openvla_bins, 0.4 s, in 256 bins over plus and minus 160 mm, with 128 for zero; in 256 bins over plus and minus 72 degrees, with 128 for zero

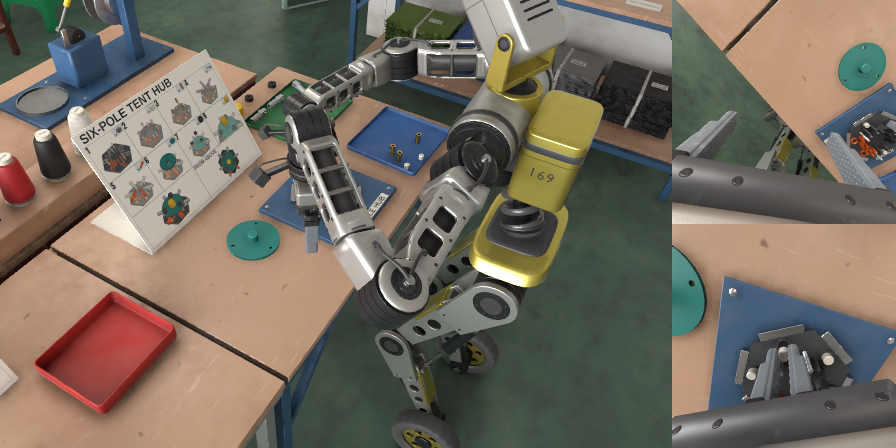R -85 -100 1414, -3 70 71, 0 -71 70, 12. L -51 -3 1062, -4 70 71, -14 -71 69, 110. Base. Camera 997, 4 -70 -71

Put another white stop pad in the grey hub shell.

128 131 131 128 128 128 1 128 128 128 128 128 128 255 128 128 128
